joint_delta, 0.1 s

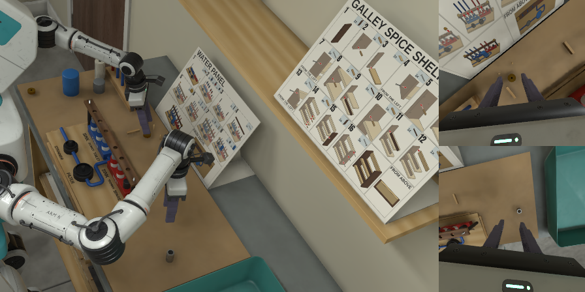R joints 113 61 -96 95 -77 103 -126, 454 -354 207, 0 1 -100, -33 -94 0, 44. L joints 92 26 -95 76 88 -72 21, 603 110 73, 23 -13 -97, -50 -87 0, 53. Torso joints 366. Base. Camera -77 -1211 1452, 44 57 -69, 87 -48 15

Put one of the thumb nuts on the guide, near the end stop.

R495509499494488501458500 L494500498499496504501500 B500500500
